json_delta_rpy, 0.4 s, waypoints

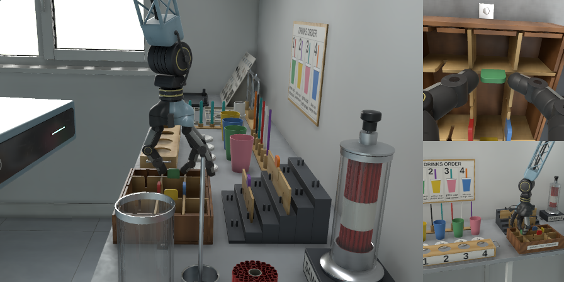R 329 469 937, 3 1 -100, 99 15 3, 34, tips 0 -30 175, 30 96 176, 0 28 177, -30 96 175. Camera 531 -607 1323, -9 96 -28, 99 11 3

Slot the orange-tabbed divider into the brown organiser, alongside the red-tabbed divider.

{"arm": {"position": {"x": 19.9, "y": -2.7, "z": 36.3}, "rotation": {"roll": 0.0, "pitch": -0.5, "yaw": 0.6}, "grip": 0.37, "thumb": {"thumb_x": 0.0, "thumb_y": -10.9, "thumb_z": 0.5}, "index": {"index_x": 0.0, "index_y": 26.7, "index_z": -17.1}, "middle": {"middle_x": 0.0, "middle_y": 11.3, "middle_z": 1.0}, "ring": {"ring_x": 0.0, "ring_y": 26.6, "ring_z": -16.9}}}
